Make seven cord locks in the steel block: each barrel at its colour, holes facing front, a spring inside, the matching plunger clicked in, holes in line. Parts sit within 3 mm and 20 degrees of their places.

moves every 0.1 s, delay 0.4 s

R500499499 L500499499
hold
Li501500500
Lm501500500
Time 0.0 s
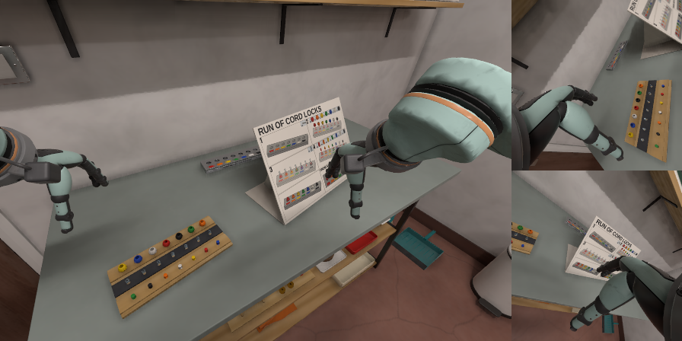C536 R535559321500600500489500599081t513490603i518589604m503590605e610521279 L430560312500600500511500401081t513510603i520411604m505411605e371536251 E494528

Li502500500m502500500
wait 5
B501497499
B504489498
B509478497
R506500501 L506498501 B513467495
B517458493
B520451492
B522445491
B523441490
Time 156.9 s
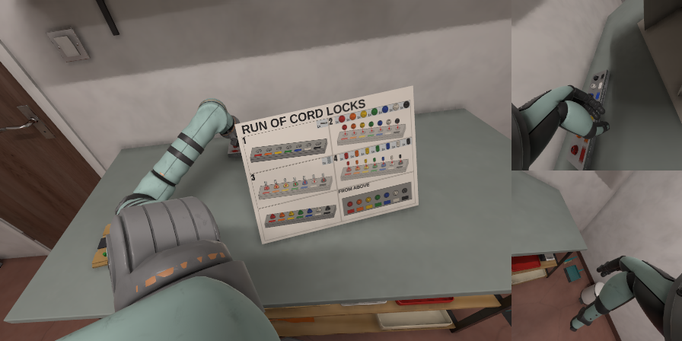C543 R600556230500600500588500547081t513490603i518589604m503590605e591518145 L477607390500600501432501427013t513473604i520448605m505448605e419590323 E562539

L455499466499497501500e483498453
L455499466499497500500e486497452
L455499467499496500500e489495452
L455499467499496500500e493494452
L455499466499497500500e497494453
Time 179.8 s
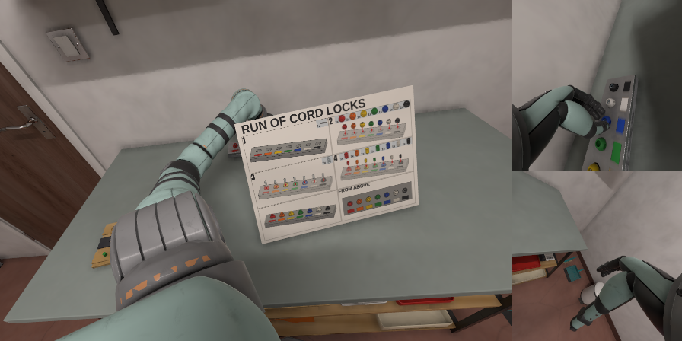C543 R600556230500600500588500547081t513490603i518589604m503590605e590518145 L497613417500600500437500423012t513473604i520448606m506448605e440583342 E562539

L464496463e462505471
L463498462e464505468
L462499462e467505465
L462499462e469504463
L463498461e471502461
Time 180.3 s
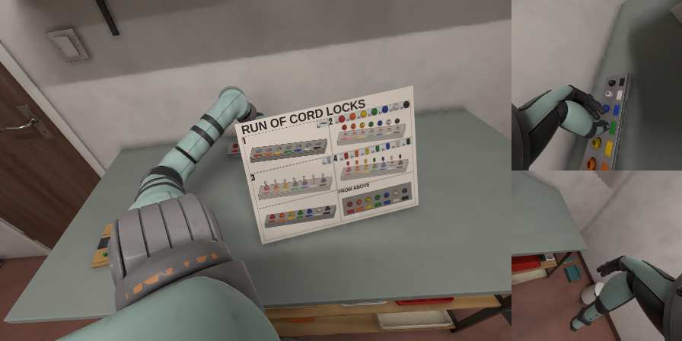C543 R600556230500600500588500547081t513490603i518589604m503590605e590518145 L488608407500600501437501423012t513473604i520448606m506448605e428584335 E562539

L463499461e474502458
L462499461e477500456
L462499461e479499453
L462499462e483498453
L463499462e486497451
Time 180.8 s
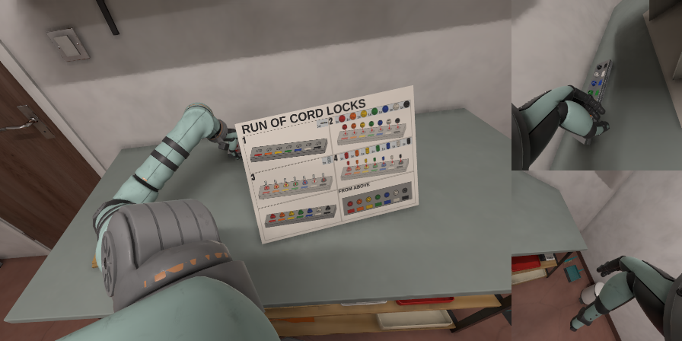C543 R600556230500600500588500547081t513490603i518589604m503590605e591518145 L466607385500600501437501423012t513473604i520448606m506448605e408587309 E562539

L463499462e490496450
L462499462e494495450
L462499461e497493449
L462499461e501493450
L462499462e505493453
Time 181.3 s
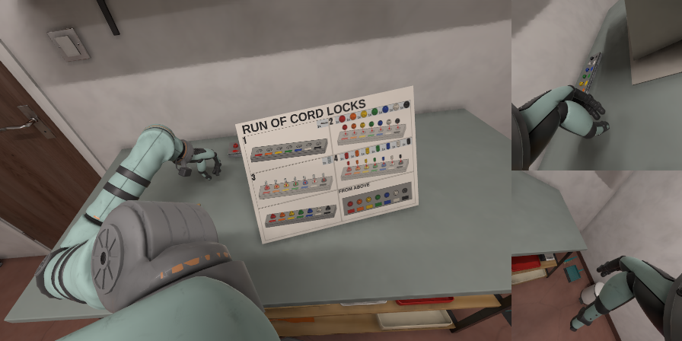C543 R601556230500600500588500547081t513490603i518589604m503590605e591518145 L448608366500600501437501423012t513473604i520448606m506448605e400587288 E562539

L462501463e508493455
L466505466e510494462
L472510472e512500470
L481514482e512507482
L491515492
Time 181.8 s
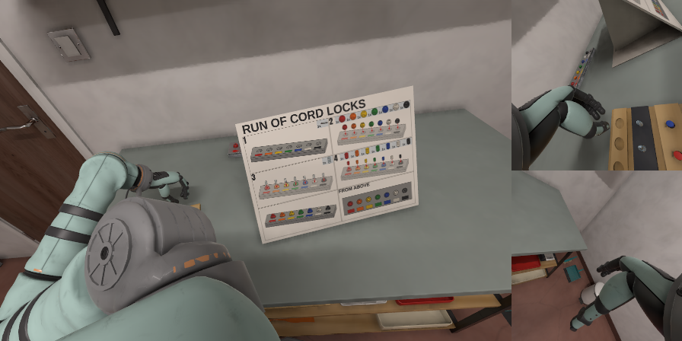C543 R601556230500600500588500547081t513490603i518589604m503590605e591518145 L428608345500600501437501423012t513473604i520448606m506448605e400585260 E562539

L498511498
hold
hold
hold
hold
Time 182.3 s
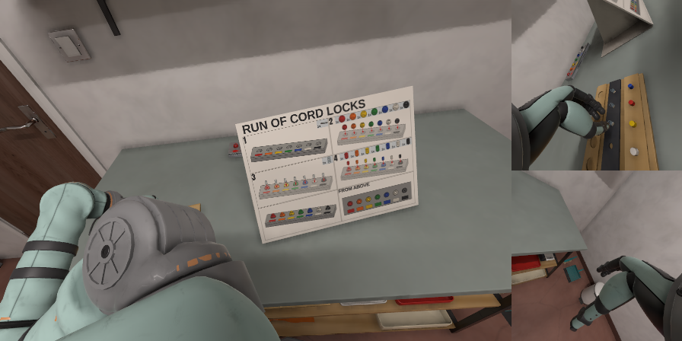C543 R601556230500600500588500547081t513490603i518589604m503590605e591518145 L415614333500600501437500423012t513473604i520448606m506448605e407586247 E562539

hold
L499500501
hold
hold
hold
L500503500
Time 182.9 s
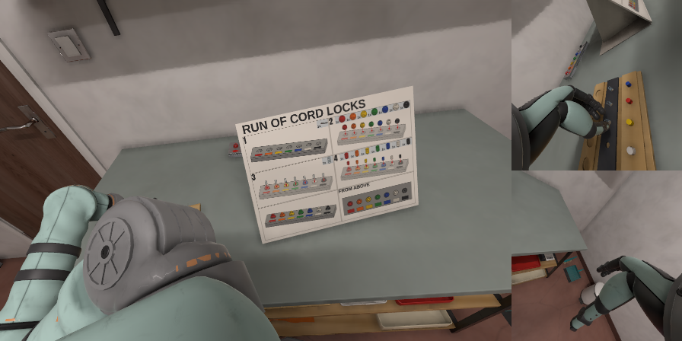C543 R601556230500600500588500547081t513490603i518589604m503590605e591518145 L416615333500600500437500423012t513473604i520448606m506448605e407587247 E562539

L500507501500499500500
L499508501
L499507500
L500504500
hold
hold
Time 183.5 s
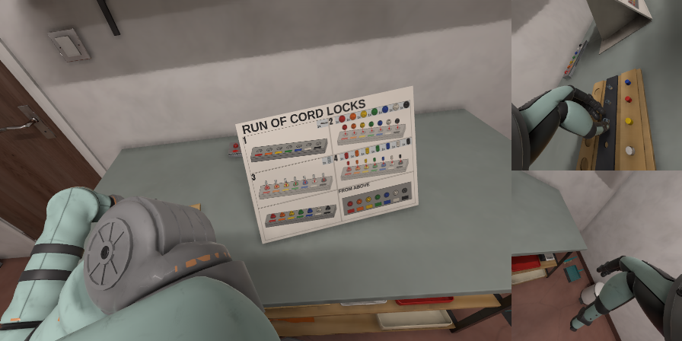C543 R601556230500600500588500547081t513490603i518589604m503590605e591518145 L415617333500600500437500422012t513473604i520448606m506448605e408588247 E562539

hold
Lt500496500i500506500m500505500
hold
Lt500496500i500506499m500505500
Lt500496500i500507499m500505500
Lt500496500i500505500m500505500
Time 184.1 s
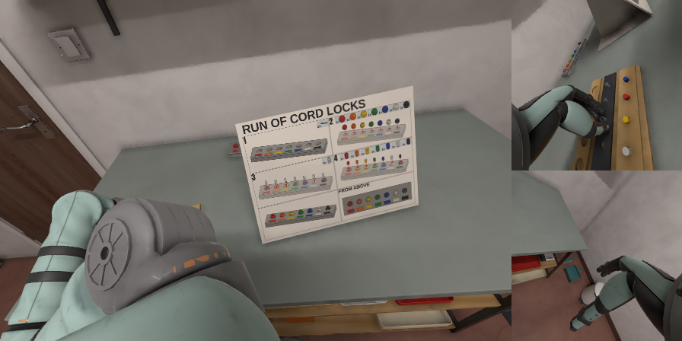C543 R601556230500600500588500547081t513490603i518589604m503590605e591518145 L415619334500600500437500422012t513473604i520448606m506449605e409589247 E562539

Lt500500499i499500500m500500499
Lt500500499i499499499m500499499
hold
L499498499t500498500i500501499m500501500
L499497499
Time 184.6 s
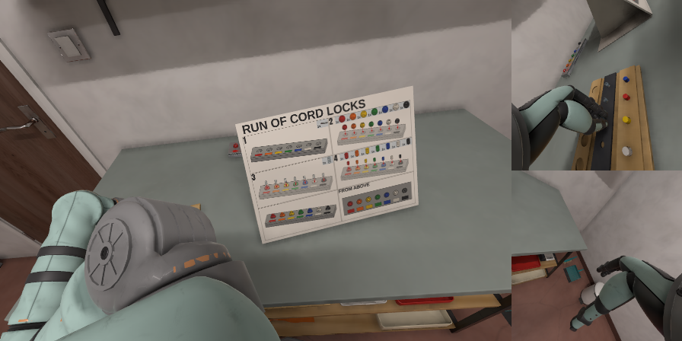C543 R601556230500600500588500547081t513490603i518589604m503590605e591518145 L415619334500600500437500422000t513468605i521456606m506456606e409589247 E562539

L500493500
L500487500
L503481504
L509476511
L518478521500500499500e485492524
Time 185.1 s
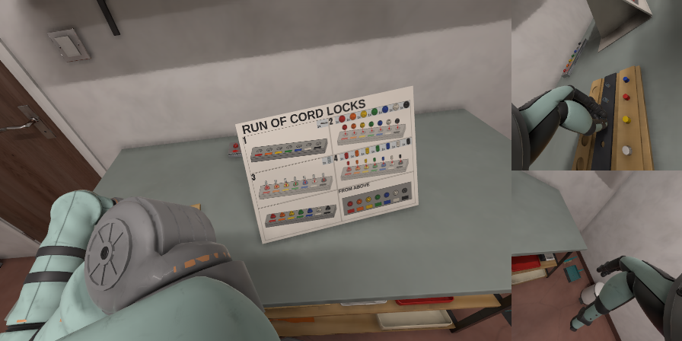C543 R601556230500600500588500547081t513490603i518589604m503590605e591518145 L415618334500600500437500422000t513468604i520456606m506455605e408588247 E562539

L528486532e486499536
L534493539e489504545
L535497541e493506549
L535498541e497506551
L536498540e501505553
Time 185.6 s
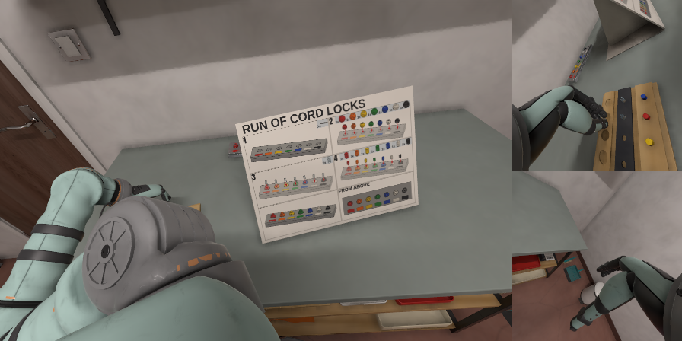C543 R600556230500600500588500547081t513490603i518589604m503590605e591518146 L421609341500600500437500422000t513468604i520456606m506455605e402583253 E562539

L536498540e505504553
L536499540e510505552
L536499540501500500500e514504551
L535498540e517502550
L535498540e521501549
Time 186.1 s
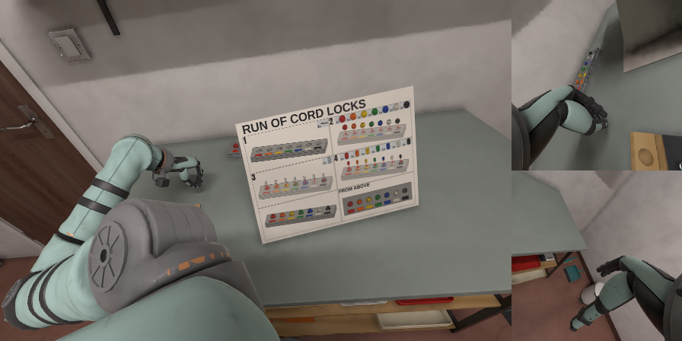C543 R601556230500600500588500547081t513490603i518589604m503590605e591518145 L441608363500600499437499422000t513468604i520456606m506455605e399585279 E562539

L536498540e524500546
L536498540e528499544
L535498539e530497542
L535498539e533496540
L536498539e536495538
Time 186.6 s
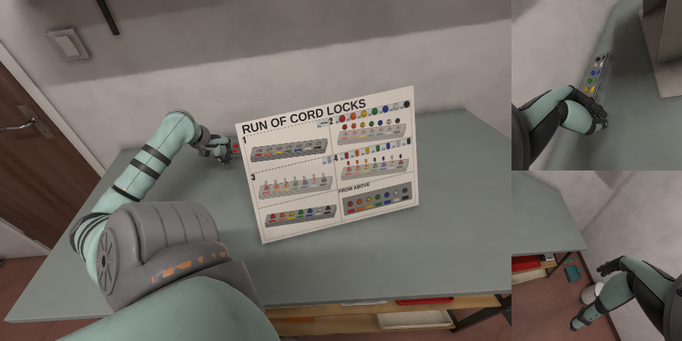C543 R600556230500600500588500547081t513490603i518589604m503590605e591518145 L462608388500600499437499422000t513468604i520456606m506455605e409585313 E562539

L533498537e536494533
L528499532e534495527
L522500524
L514502514
L506502506
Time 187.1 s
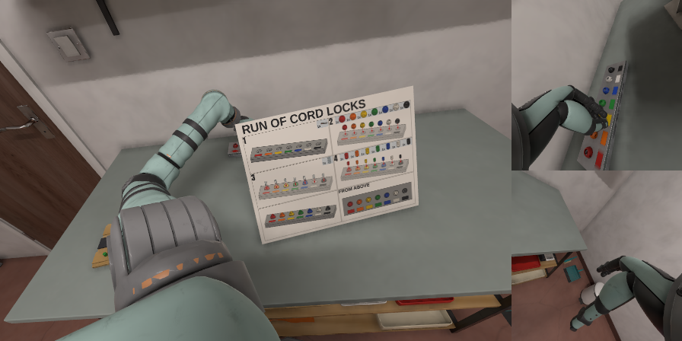C543 R600556230500600500588500547081t513490603i518589604m503590605e591518145 L481608410500600499437499422000t513468604i520456606m506455605e426582335 E562539

L502501501
hold
hold
hold
hold
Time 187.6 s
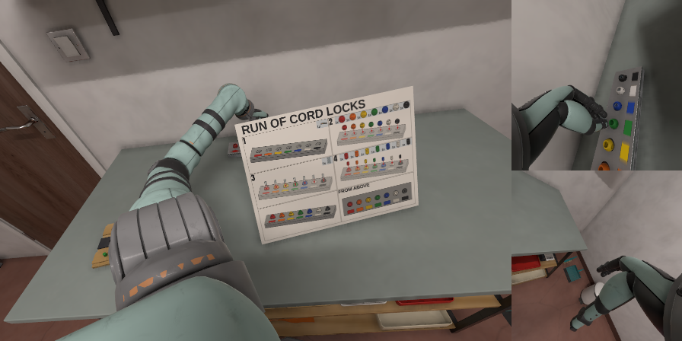C543 R600556230500600500588500547081t513490603i518589604m503590605e591518145 L488609418500600500437500422000t513468604i520456606m506455605e435581340 E562539

hold
L499498498
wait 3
L500501499
L500504499500501500500
L500506499
L500506499
